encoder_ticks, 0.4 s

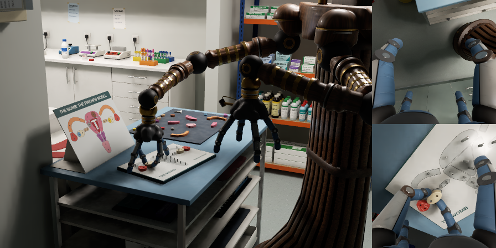R joints 11 78 -98 64 83 -77 -80, 786 23 38, 0 0 -100, -70 71 0, 26, tips 0 -23 179, 127 0 171, 0 23 179, -127 0 171. L joints 86 77 -83 131 85 -103 132, 479 432 234, 0 0 -100, -2 -100 0, 195, tips 0 110 179, 110 0 179, 0 -110 179, -110 0 179. Torso joints 402. Base. Camera 964 1904 774, -17 -94 -29, -98 17 1
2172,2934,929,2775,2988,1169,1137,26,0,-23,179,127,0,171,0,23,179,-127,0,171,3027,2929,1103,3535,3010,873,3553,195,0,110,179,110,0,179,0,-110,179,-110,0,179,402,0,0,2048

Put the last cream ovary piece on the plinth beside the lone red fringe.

2171,2931,929,2771,2985,1172,1136,24,0,-23,178,127,0,171,0,22,178,-126,0,172,3027,2929,1103,3535,3010,873,3553,195,0,110,179,110,0,179,0,-110,179,-110,0,179,402,0,0,2048
